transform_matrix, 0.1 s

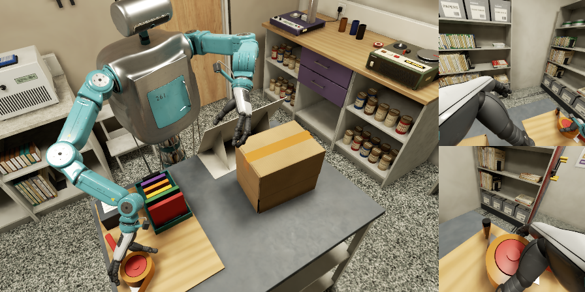R 524 -509 55, 48 6 -87, -10 -99 -12, 96, tips 15 -28 113, 21 122 113, 4 123 115. L 585 -109 434, -16 -65 -74, -97 25 0, 96, tips 15 12 123, 21 -105 124, 4 -106 125. Base. Camera 1038 -538 972, -54 48 -69, 71 70 -7
right matrix: 0.872 -0.096 0.480 0.524 -0.143 -0.988 0.061 -0.509 0.469 -0.122 -0.875 0.055; gripper: 0.096; thumb: 0.015 -0.028 0.113; index: 0.021 0.122 0.113; middle: 0.004 0.123 0.115
left matrix: -0.186 -0.969 -0.165 0.585 -0.721 0.248 -0.647 -0.109 0.668 -0.001 -0.745 0.434; gripper: 0.096; thumb: 0.015 0.012 0.123; index: 0.021 -0.105 0.124; middle: 0.004 -0.106 0.125
base: 0.000 0.000 0.000

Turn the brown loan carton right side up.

right matrix: 0.872 -0.096 0.480 0.519 -0.142 -0.988 0.061 -0.510 0.469 -0.122 -0.875 0.085; thumb: 0.015 -0.029 0.113; index: 0.021 0.122 0.114
left matrix: -0.186 -0.969 -0.164 0.585 -0.722 0.248 -0.646 -0.109 0.666 -0.002 -0.746 0.434
